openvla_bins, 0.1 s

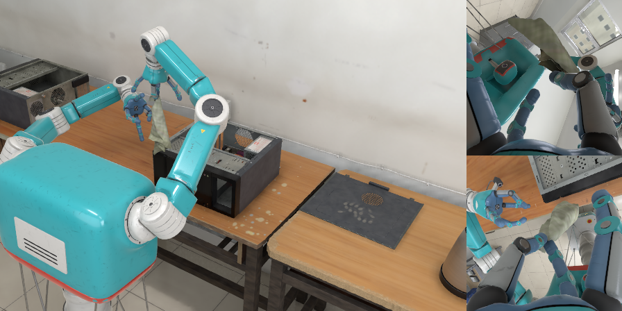R -247 -199 1699, -10 63 77, -15 75 -64, 0, tips 0 -4 124, 75 0 122, 0 8 125, -75 0 122. L -315 -125 1845, 46 62 -64, 88 -22 42, 22, tips 0 18 123, 96 0 108, 0 -18 123, -96 0 108. Camera 1137, 3 -85 -52

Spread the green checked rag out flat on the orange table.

128 128 128 128 128 128 0 128 128 128 128 128 128 128 128 128 128 128 128 128 128 128 128 128 128 44 128 128 128 128 128 128 128 128 128 128 128 128
